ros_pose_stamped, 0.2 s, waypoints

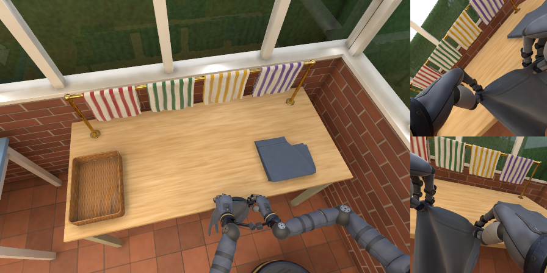R 607 84 85, 46 31 -83, 84 -44 30, 0, tips 14 38 125, 22 50 126, 9 54 128, -13 47 122, -28 49 109. L 656 210 127, 34 -1 -94, -85 41 -31, 0, tips 15 -37 124, 21 -50 125, 9 -52 127, -13 -47 122, -28 -49 109. Base. Camera 454 446 1273, 44 -24 -87, -43 -90 3
right_pose: {position: {x: 0.6074, y: 0.0835, z: 0.0852}, orientation: {x: -0.798, y: -0.527, z: -0.291, w: 0.001}}
right_gripper: {position: 0.0000}
right_thumb: {thumb_x: 0.0140, thumb_y: 0.0376, thumb_z: 0.1245}
right_index: {index_x: 0.0223, index_y: 0.0504, index_z: 0.1257}
right_middle: {middle_x: 0.0094, middle_y: 0.0537, middle_z: 0.1277}
right_ring: {ring_x: -0.0128, ring_y: 0.0470, ring_z: 0.1220}
right_little: {little_x: -0.0281, little_y: 0.0493, little_z: 0.1095}
left_pose: {position: {x: 0.6563, y: 0.2104, z: 0.1271}, orientation: {x: -0.532, y: 0.829, z: -0.099, w: 0.142}}
left_gripper: {position: 0.0000}
left_thumb: {thumb_x: 0.0150, thumb_y: -0.0374, thumb_z: 0.1237}
left_index: {index_x: 0.0214, index_y: -0.0498, index_z: 0.1255}
left_middle: {middle_x: 0.0089, middle_y: -0.0522, middle_z: 0.1271}
left_ring: {ring_x: -0.0127, ring_y: -0.0473, ring_z: 0.1218}
left_little: {little_x: -0.0280, little_y: -0.0488, little_z: 0.1089}
base: {forward: 0.0000, left: 0.0000, turn_left: 0.000}

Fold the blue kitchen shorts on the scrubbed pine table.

right_pose: {position: {x: 0.6076, y: 0.0837, z: 0.0851}, orientation: {x: -0.798, y: -0.526, z: -0.294, w: 0.003}}
right_thumb: {thumb_x: 0.0196, thumb_y: 0.0744, thumb_z: 0.1056}
right_index: {index_x: 0.0179, index_y: 0.0274, index_z: 0.1140}
right_middle: {middle_x: 0.0046, middle_y: 0.0394, middle_z: 0.1196}
right_ring: {ring_x: -0.0128, ring_y: 0.0476, ring_z: 0.1218}
right_little: {little_x: -0.0279, little_y: 0.0501, little_z: 0.1094}
left_pose: {position: {x: 0.6565, y: 0.2104, z: 0.1288}, orientation: {x: -0.532, y: 0.829, z: -0.098, w: 0.142}}
left_thumb: {thumb_x: 0.0201, thumb_y: -0.0712, thumb_z: 0.1058}
left_index: {index_x: 0.0185, index_y: -0.0280, index_z: 0.1143}
left_middle: {middle_x: 0.0054, middle_y: -0.0389, middle_z: 0.1196}
left_little: {little_x: -0.0279, little_y: -0.0487, little_z: 0.1089}
